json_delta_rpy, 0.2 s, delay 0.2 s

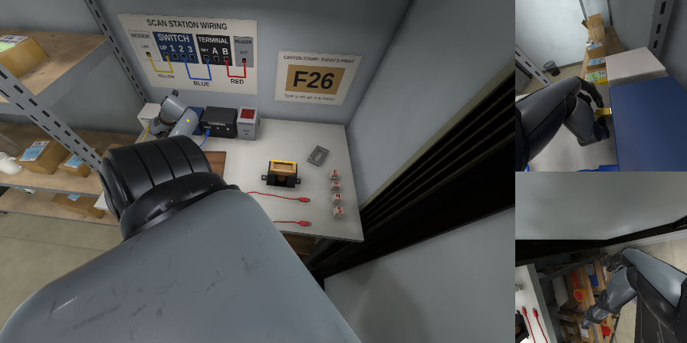R 226 -169 19, 23 94 -26, 33 -32 -89, 96, tips 17 -13 122, 29 106 123, 6 107 125, -18 107 121. L 109 814 34, 18 29 -94, 91 -41 4, 7, tips 17 -30 108, 25 -63 109, 6 -44 73, -13 -41 64. Base. Head 56 56. Camera 90 60 655, 31 47 -83, 83 -56 0

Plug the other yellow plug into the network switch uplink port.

{"left": {"position": {"x": -4.2, "y": -5.5, "z": -0.7}, "rotation": {"roll": 4.6, "pitch": -3.9, "yaw": -0.5}}}
